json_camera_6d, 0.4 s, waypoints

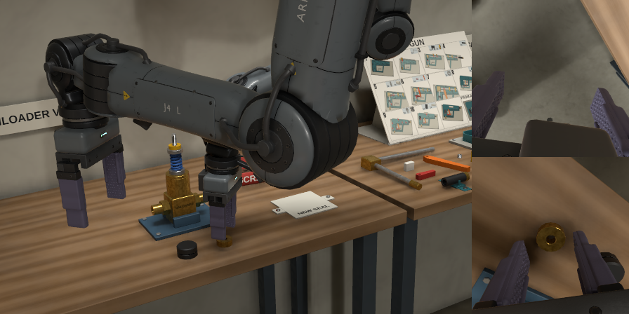R -25 139 1229, 0 94 35, -31 33 -89, 48. L -202 68 901, 5 94 33, 34 -33 88, 94. Base. Camera 1421, -5 -94 -33
{"right": {"position": [-0.025, 0.139, 1.229], "rotation": [0.950, 0.107, -0.295, -0.314, 0.332, -0.890], "gripper": 0.048}, "left": {"position": [-0.202, 0.068, 0.901], "rotation": [-0.939, -0.065, 0.338, 0.340, -0.326, 0.882], "gripper": 0.094}, "base": [0.000, 0.000, 0.000]}

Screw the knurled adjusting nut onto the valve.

{"right": {"position": [-0.022, 0.155, 1.234], "rotation": [0.949, 0.108, -0.297, -0.316, 0.332, -0.889], "gripper": 0.048}, "left": {"position": [-0.202, 0.068, 0.902], "rotation": [-0.939, -0.065, 0.338, 0.340, -0.326, 0.882], "gripper": 0.094}, "base": [0.000, 0.000, 0.000]}
